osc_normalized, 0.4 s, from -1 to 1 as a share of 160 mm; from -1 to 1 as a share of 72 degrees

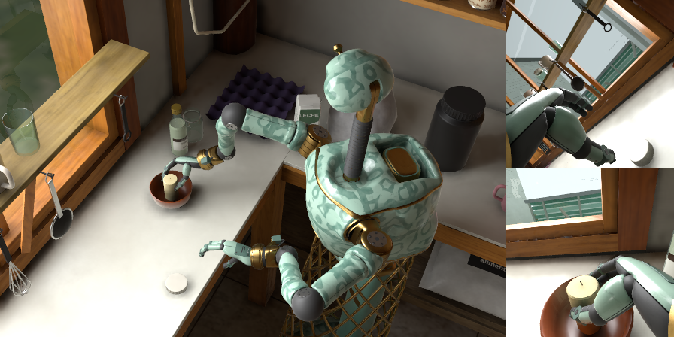R 450 -366 67, 68 39 -62, 50 -87 0, 36, tips 13 14 104, 17 63 105, 3 63 105. L 415 -6 152, 57 -30 -77, -68 36 -64, 64, tips 12 -1 105, 18 -77 105, 3 -78 105. Camera 678 933 1609, -24 -62 -75, -95 32 3

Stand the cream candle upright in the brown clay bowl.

[0.000, 0.000, 0.000, 0.000, 0.000, 0.000, -0.05, 0.003, -0.123, 0.020, 0.001, 0.086, 0.014, -0.006, 0.061, 0.009, 0.001, 0.002, -0.001, 0.000, 0.000, 0.000, -0.60, 0.000, 0.000, 0.000, 0.000, 0.000, 0.000, 0.000, 0.000, 0.000]
